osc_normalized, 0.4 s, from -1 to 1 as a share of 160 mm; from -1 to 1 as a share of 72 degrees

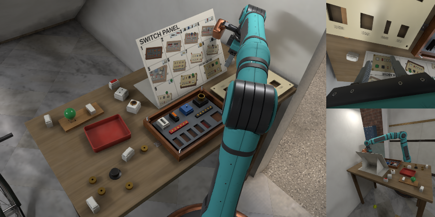R 384 -608 950, 21 6 -98, -23 97 0, 54. Base. Camera -13 387 1710, 42 -55 -72, -78 -62 2

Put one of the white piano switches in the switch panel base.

[0.085, -0.502, -0.186, -0.005, -0.067, -0.303, 0.02, 0.000, 0.000, 0.000]
